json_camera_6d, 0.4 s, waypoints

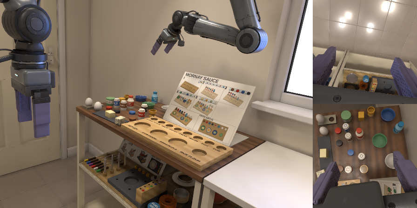R 21 -282 1281, -47 60 65, 68 -23 69, 94. L -270 42 528, -9 96 27, -70 -25 67, 94. Base. Camera 453, 9 -96 -27
{"right": {"position": [0.021, -0.282, 1.281], "rotation": [-0.561, -0.771, 0.301, 0.683, -0.226, 0.694], "gripper": 0.094}, "left": {"position": [-0.270, 0.042, 0.528], "rotation": [-0.713, 0.132, -0.689, -0.696, -0.255, 0.671], "gripper": 0.094}, "base": [0.000, 0.000, 0.000]}

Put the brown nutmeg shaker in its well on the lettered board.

{"right": {"position": [0.022, -0.282, 1.281], "rotation": [-0.561, -0.771, 0.301, 0.683, -0.226, 0.694], "gripper": 0.094}, "left": {"position": [-0.270, 0.042, 0.528], "rotation": [-0.712, 0.131, -0.689, -0.696, -0.255, 0.671], "gripper": 0.094}, "base": [0.000, 0.002, -0.018]}
